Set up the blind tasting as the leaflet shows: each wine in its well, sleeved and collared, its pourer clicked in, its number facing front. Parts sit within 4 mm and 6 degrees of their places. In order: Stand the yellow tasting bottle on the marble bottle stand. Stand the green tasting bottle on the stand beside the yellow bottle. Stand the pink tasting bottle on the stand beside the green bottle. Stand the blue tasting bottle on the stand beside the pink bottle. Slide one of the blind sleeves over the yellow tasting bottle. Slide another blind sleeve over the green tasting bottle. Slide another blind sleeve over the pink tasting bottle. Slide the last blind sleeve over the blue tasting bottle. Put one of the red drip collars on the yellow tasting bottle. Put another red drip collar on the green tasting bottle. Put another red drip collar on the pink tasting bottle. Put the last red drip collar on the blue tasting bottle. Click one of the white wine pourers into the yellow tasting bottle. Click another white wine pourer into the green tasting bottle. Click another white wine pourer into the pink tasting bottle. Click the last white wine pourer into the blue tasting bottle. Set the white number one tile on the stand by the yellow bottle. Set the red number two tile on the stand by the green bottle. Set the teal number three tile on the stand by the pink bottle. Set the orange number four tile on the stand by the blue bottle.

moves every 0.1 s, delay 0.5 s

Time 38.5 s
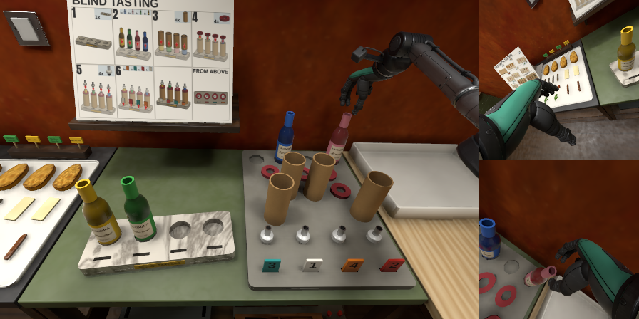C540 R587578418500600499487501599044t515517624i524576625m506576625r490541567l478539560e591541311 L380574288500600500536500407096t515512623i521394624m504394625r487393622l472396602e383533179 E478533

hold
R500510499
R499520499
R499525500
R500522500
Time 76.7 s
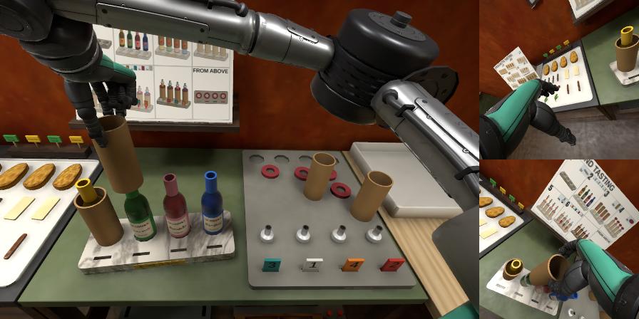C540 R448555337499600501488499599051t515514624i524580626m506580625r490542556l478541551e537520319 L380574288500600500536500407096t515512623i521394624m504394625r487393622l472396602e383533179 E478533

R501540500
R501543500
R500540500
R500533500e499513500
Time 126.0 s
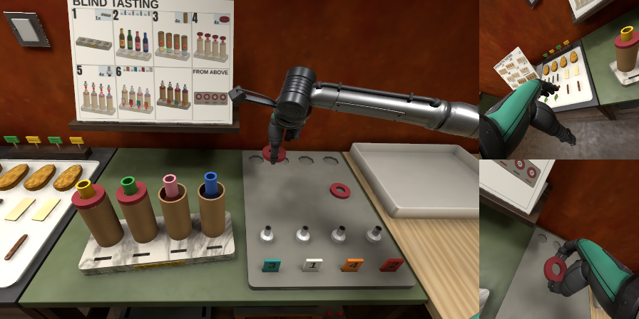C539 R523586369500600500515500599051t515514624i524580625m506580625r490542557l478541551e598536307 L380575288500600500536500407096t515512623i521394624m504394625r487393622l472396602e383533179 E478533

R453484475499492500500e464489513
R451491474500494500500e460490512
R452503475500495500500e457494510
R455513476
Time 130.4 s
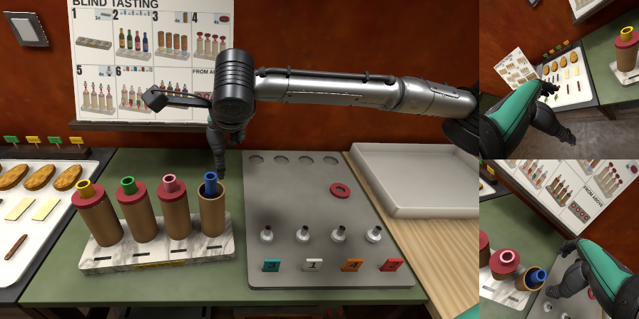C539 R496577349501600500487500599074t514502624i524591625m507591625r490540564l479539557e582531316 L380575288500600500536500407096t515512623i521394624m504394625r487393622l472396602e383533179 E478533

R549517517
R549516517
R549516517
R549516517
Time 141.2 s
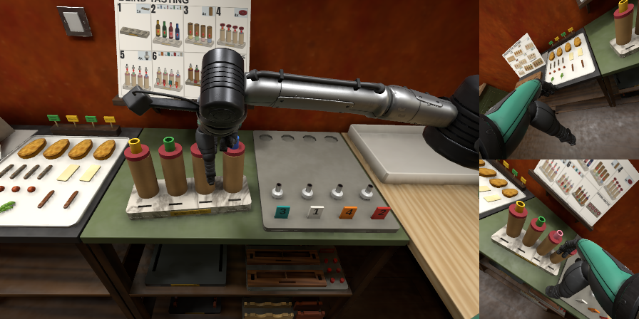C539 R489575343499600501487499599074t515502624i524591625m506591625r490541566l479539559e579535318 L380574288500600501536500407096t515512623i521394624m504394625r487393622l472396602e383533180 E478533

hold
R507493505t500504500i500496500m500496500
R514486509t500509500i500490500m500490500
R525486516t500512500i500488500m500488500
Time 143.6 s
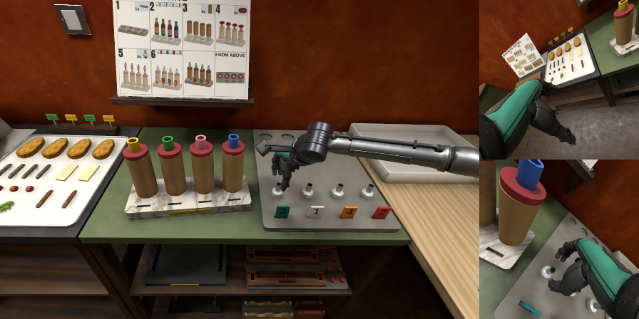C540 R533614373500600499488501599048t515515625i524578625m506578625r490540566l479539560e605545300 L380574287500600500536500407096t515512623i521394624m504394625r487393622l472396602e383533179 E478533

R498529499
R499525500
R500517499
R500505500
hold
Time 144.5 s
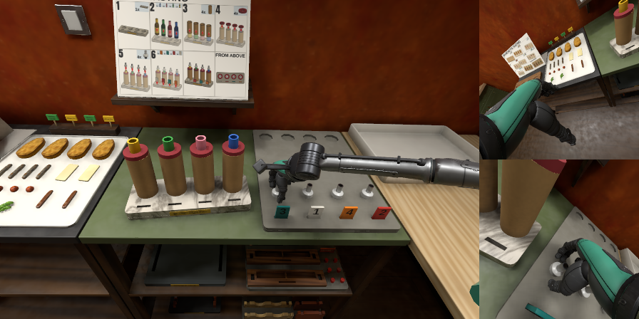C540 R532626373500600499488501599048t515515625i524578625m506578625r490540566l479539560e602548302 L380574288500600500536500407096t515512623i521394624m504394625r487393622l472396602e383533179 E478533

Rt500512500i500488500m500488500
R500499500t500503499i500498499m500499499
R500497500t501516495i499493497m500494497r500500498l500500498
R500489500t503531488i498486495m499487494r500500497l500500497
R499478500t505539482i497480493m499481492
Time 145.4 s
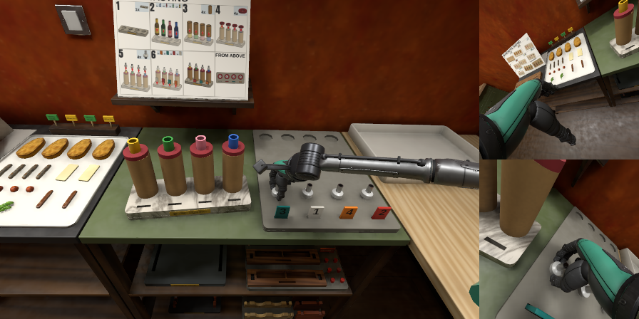C540 R533626373500600500488500599026t515526624i524567625m506568624r490540566l479539559e602548302 L380574288500600500536500407096t515512623i521394624m504394625r487393622l472396602e383533179 E478533

R476448500l500500498e490486511
R469451500
R462457499r500501497l500501498
R457461499500499500500
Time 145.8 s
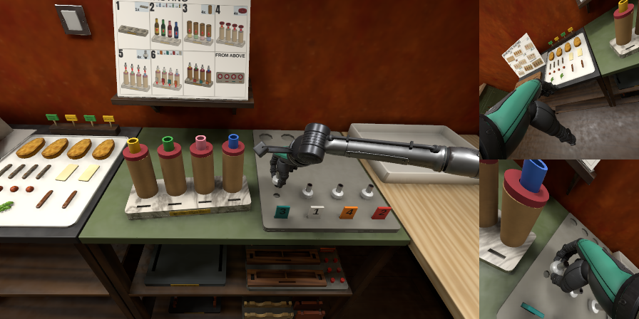C540 R532611373500600500488500599022t515529623i524567625m506567624r490540562l479539556e604545300 L380574288500600500536500407096t515512623i521394624m504394625r487393622l472396602e383533179 E478533

R453467499500498500500
R451471498500498500500
R448475498500497500500r500501499l500501499e458487520
R446479499500497500500
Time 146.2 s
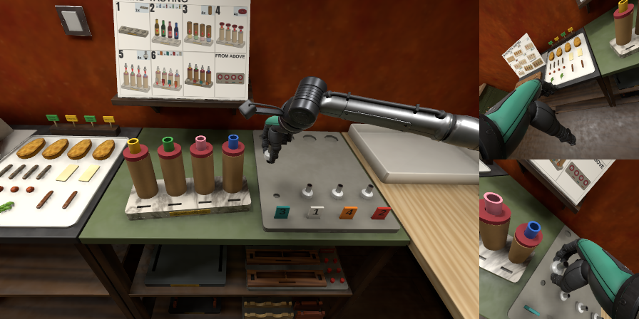C540 R522589373500600500488500599022t515529624i524566625m507567624r490540559l479539554e600540305 L380574288500600500536500407096t515512623i521394624m504394625r487393622l472396602e383533179 E478533

R445481499500497500500
R445484498501497500500r499501499
R444486499
R444488499500498501500e446490504
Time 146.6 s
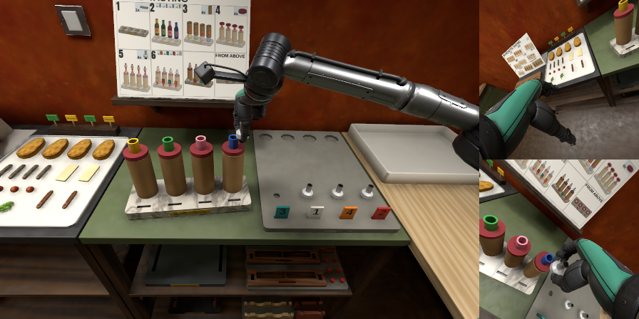C540 R503575372500600500486500599022t515529624i525566625m507567624r490541557l479540552e586536315 L380574288500600500536500407096t515512623i521394624m504394625r487393622l472396602e383533179 E478533

R443492498500497501500e448490499
R443498498
R446510499501498500500
R451519499
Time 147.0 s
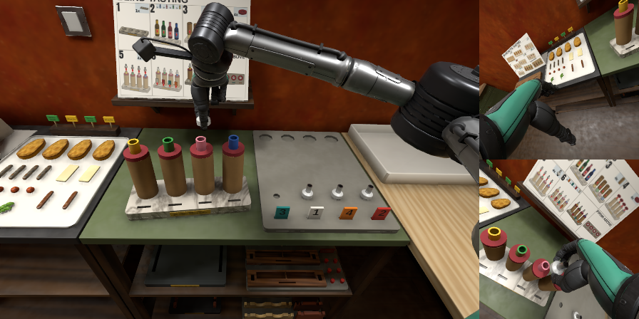C539 R479567372500600500482501598022t515529624i525566625m507567624r490542556l478541551e565532321 L380575288500600500536500407096t515512623i521394624m504394625r487393622l472396602e383533179 E478533

R466524500
R481523500
R493514501
R499506501
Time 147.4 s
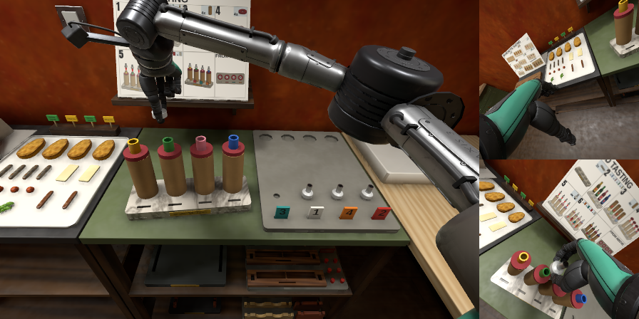C540 R455563371500600499478501598022t515529624i525566625m507567624r490542556l478541551e542529321 L380574288500600500536500407096t515512623i521394624m504394625r487393622l472396602e383533179 E478533

hold
hold
R500500500
hold
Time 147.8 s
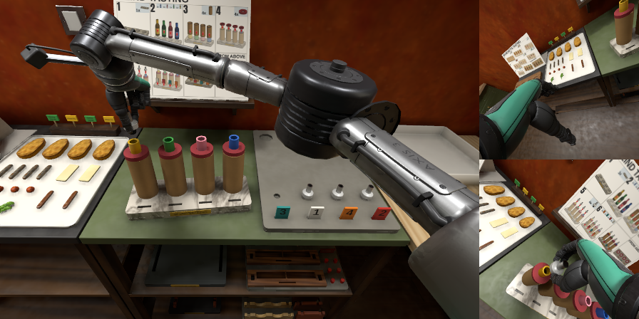C540 R440572371501600499477501597022t515529624i525566625m507567624r490542556l478541551e526532317 L380575288500600500536500407096t515512623i521394624m504394625r487393622l472396602e383533179 E478533

hold
hold
R500505499501500501500
R500510498503500501500
R501511498
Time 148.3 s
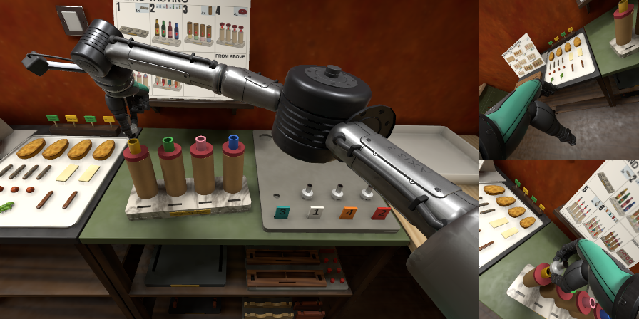C540 R439574371500600500477500597022t515529624i525566625m507567624r490542556l478541551e525533317 L380575288500600500536500407096t515512623i521394624m504394625r487393622l472396602e383533179 E478533

R501510499
R500509500
R500510500
R500511500
R500510500t506537483i496479492r500501500
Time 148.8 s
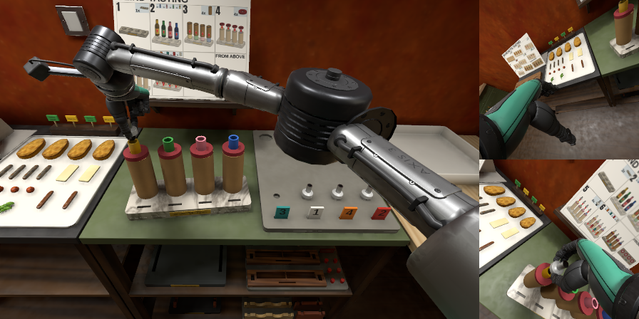C540 R439576371499600502477498597022t515529624i525566625m507567624r490542556l478541551e527534318 L380575288500600500536500407096t515512623i521394624m504394625r487393622l472396602e383533179 E478533

R501509499
R500508500
R500505501e500498500
R500501501
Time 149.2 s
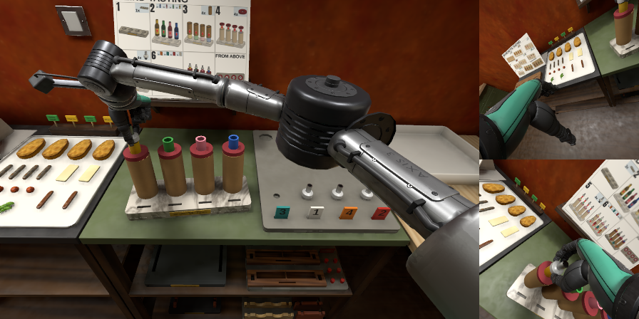C540 R439580371499600503477497597022t515529624i525566625m507567624r490542556l478541551e527537318 L380574288500600500536500407096t515512623i521394624m504394625r487393622l472396602e383533179 E478533

R500498500
R500495500
R500495500
hold
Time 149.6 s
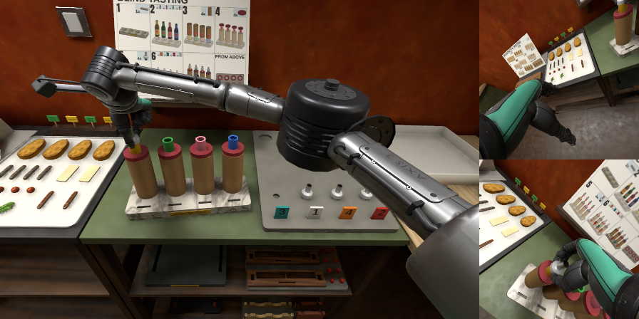C539 R439581371499600503477496597022t515529624i524566625m507567624r490543556l478541551e527537319 L380574288500600500536500407096t515512623i521394624m504394625r487393622l472396602e382533180 E478533

hold
hold
hold
R501500500
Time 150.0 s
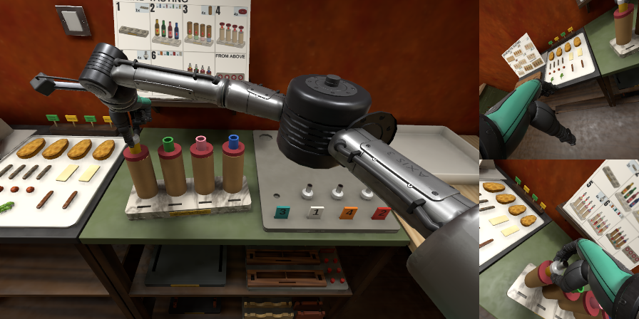C540 R439581370499600502477498597022t516529624i524566625m507566624r490543556l478541551e527536318 L380575288500600500536500407096t515512623i521394624m504394625r487393622l472396602e383533179 E478533

R501502500
R501502499
R500500499
hold
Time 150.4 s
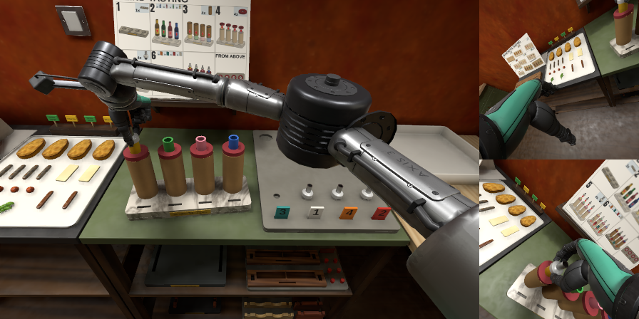C540 R439580370499600502477497597022t516529624i524566625m507566624r490543556l478541551e527536318 L380574288500600500536500407096t515512623i521394624m504394625r487393622l472396602e383533179 E478533

hold
hold
hold
R500501499
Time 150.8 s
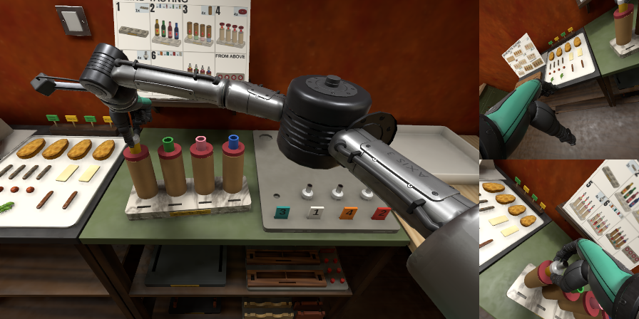C540 R439581371499600503477497597022t516529624i524566625m507566624r490543556l478541551e527536318 L380575288500600500536500407096t515512623i521394624m504394625r487393622l472396602e383533179 E478533

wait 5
R501500499t502520494i498489497m499491497
Rt500501500i500499500m500499500
R500500500t500499500i500501500m500501500
R500498500t500499500i500502500m501502500
R500489500t500499500i500502500m500502500
R501478500t500498500i500502500m500502500
R504472500t500491500i500508500m500508500r500498503l500500502
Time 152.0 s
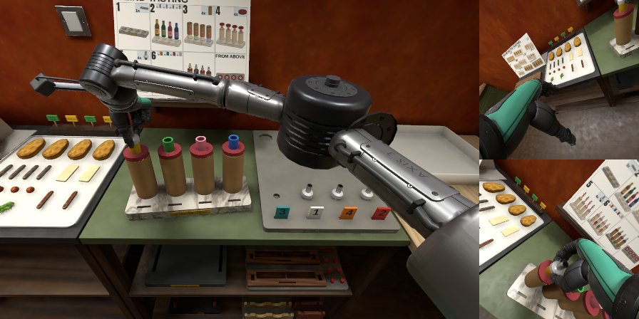C539 R439581370499600503477497597023t516528624i524567625m506566624r490543556l478541551e527536318 L380575288500600500536500407096t515512623i521394624m504394625r487393622l472396602e383533179 E478533

R510471502t500489500i500509500m500510500r500497504l500499503
R524473505m500507500r500498506l501497504e522487506
R539476508500501500500l501498505e536488509
R549486510l500500503e544495510
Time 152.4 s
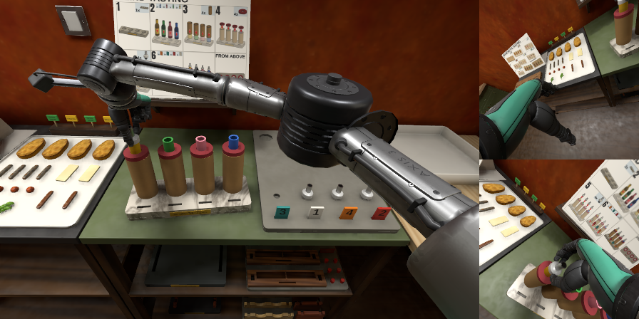C540 R439578370499600502477497597028t516526624i524569625m506569625r490543556l478541551e527536318 L380575288500600500536500407096t515512623i521394624m504394625r487393622l472396602e383533179 E478533

R553496510499501500500r500500502l500500503e549500507
R554504508499502500500r500500502
R554507506499502500500r500500502l501500502
R553512503499502499500r500500502
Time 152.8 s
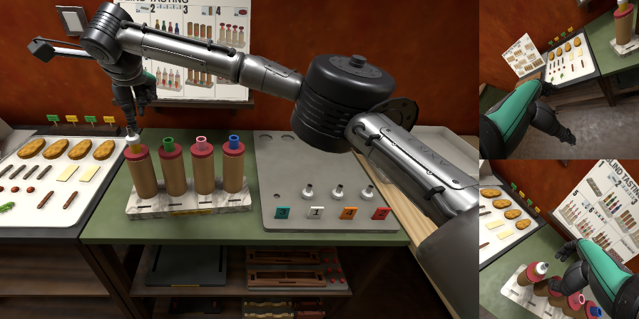C539 R446566372499600503478497597047t516516624i524578625m506578625r490540561l478539555e532531319 L380575288500600500536500407096t515512623i521394624m504394625r487393622l472396602e383533179 E478533

R553513502499502499500
R553515500
R552515498499502500500e546507487
R551517496e543505484
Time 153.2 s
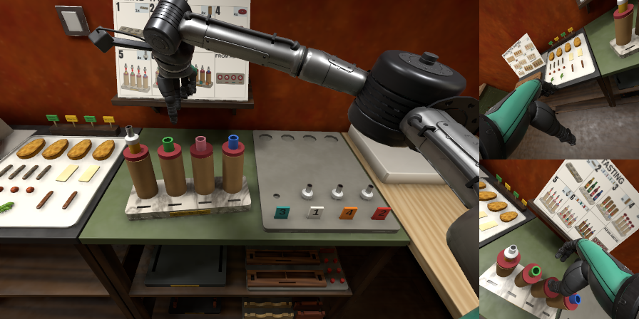C540 R468565375499600503480497598048t516515624i524578625m506578625r490540564l478539558e552530322 L380574288500600500536500407096t515512623i521394624m504394625r487393622l472396602e383533179 E478533

R550519495499502499500e542506481
R549522495499502499500e539506479
R548526495
R546527496499502500500
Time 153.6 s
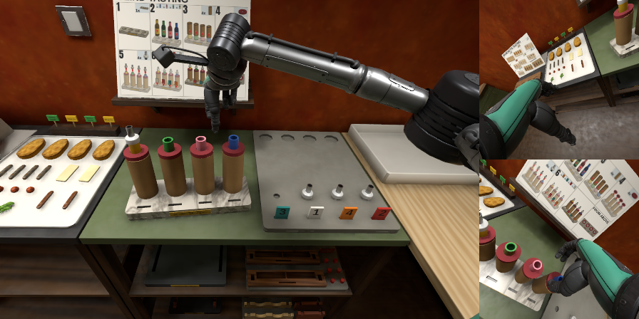C540 R491571376499600502482498598049t516515624i524578625m506578625r490540566l479539559e573534319 L380575288500600500536500407096t515512623i521394624m504394625r487393622l472396602e383533179 E478533

R546529496
R545530497
R544530499500501500500
R544530500
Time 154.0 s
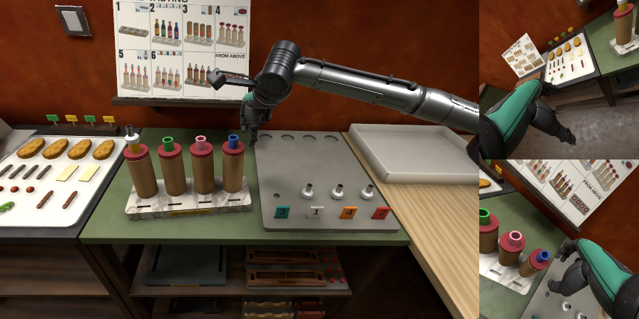C540 R512580374500600501485499599049t516515624i524578625m506578625r490540566l479539559e591537312 L380574288500600500536500407096t515512623i521394624m504394625r487393622l472396602e383533179 E478533

R544531501499501499500
R543533502
R538533502
R527529502
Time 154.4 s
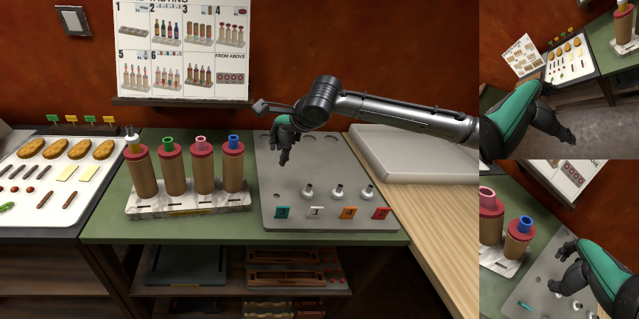C540 R531592373500600501487499599049t516515624i524578625m506578625r490540566l479539559e605540300 L380574288500600500536500407096t515512623i521394624m504394625r487393622l472396602e383533179 E478533

R514522501
R506513500
R501505500
R500501500
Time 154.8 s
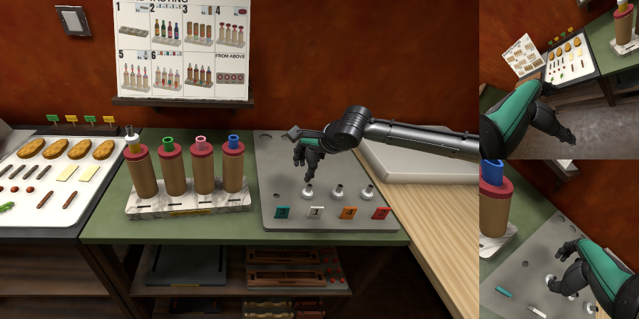C540 R550606373500600499488501599049t516515624i524578625m506578625r490540566l479539559e613541291 L380574288500600500536500407096t515512623i521394624m504394625r487393622l472396602e383533179 E478533

R500500500
hold
hold
R500507500
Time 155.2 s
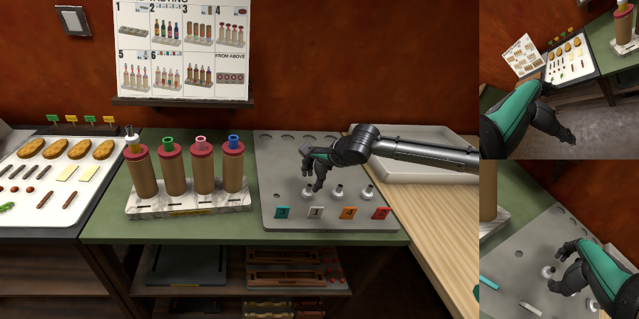C540 R556614373500600499488501599049t516515624i524578625m506578625r490540566l479539559e614542288 L380574288500600500536500407096t515512623i521394624m504394625r487393622l472396602e383533179 E478533

R499515500
R499520499
R500521500
R500519500
R500516500
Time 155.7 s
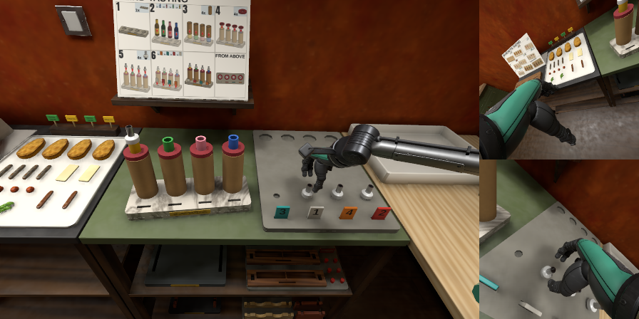C540 R556615374500600500488500599049t516515624i524578625m506578625r490540566l479539559e614542288 L380574288500600500536500407096t515512623i521394624m504394625r487393622l472396602e383533179 E478533

R500509500
hold
hold
hold
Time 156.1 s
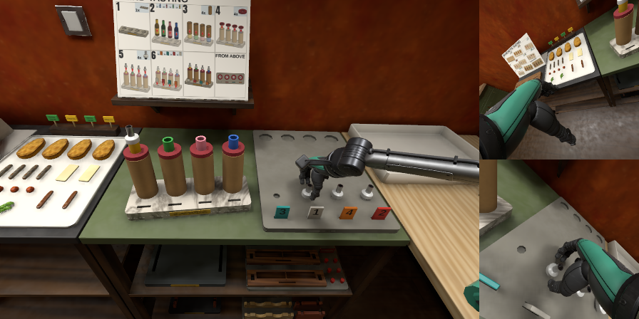C540 R555623373500600499488501599049t516515624i524578625m506578625r490540566l479539559e613543290 L380574288500600500536500407096t515512623i521394624m504394625r487393622l472396602e383533179 E478533

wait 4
R500499500t499506500i500494500m500495500
R500498500t499511500i500489500m500489500
Rt500512500i500488500m500489500
Rt500511500i500489500m500489500
Rt500508500i500495500m500496500
R500498500t500504499i499497499m500498499
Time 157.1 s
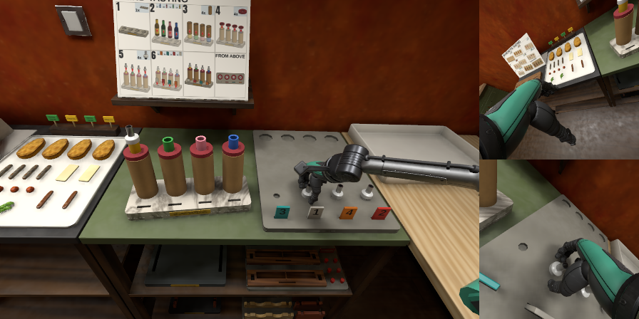C540 R555627374500600499488501599049t516515624i524578625m506578625r490540566l479539559e612545291 L380574288500600500536500407096t515512623i521394624m504394625r487393622l472396602e383533179 E478533

R500491500t502521493i498490496m499491496r500500498l500500498
R499480500t504535485i497482493m499484492r500500497
R492467500t505538482i497480493m499482492l501500497
R483459499t505538482i497478492m500480491r500500497
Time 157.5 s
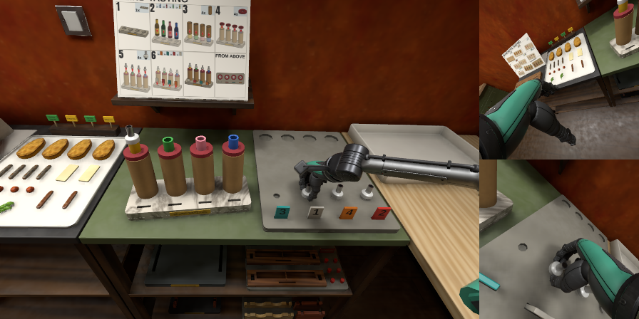C540 R555626374500600500488500599026t515525624i524567626m506567625r490540566l479539559e612544291 L380574288500600500536500407096t515512623i521394624m504394625r487393622l472396602e383533179 E478533

R472457499r500500497l501501498
R465459499500500500500t505537483i496477492l500500498e491493514
R460462499r500500497l500500498e486494519
R458464500500499500500
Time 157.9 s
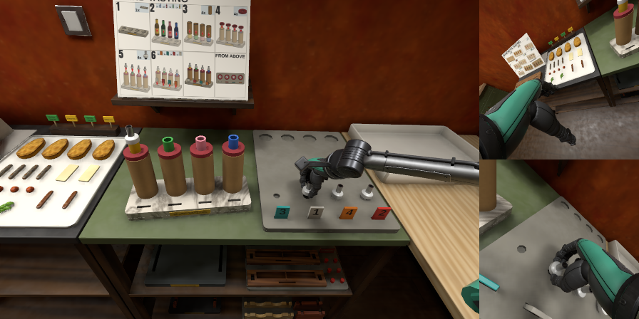C540 R555622374500600500488500599023t515528624i524566625m506566625r490540564l479540558e613543290 L380574288500600500536500407096t515512623i521394624m504394625r487393622l472396602e383533179 E478533

R457467499t505535484i497479492m498481491r500501497l500501498
R457466499500499500500t505534485m498482492l500501498
R456467498500498500500t505533486i497480493l500501498
R455468498500497500500t505532486i496481493r500501499
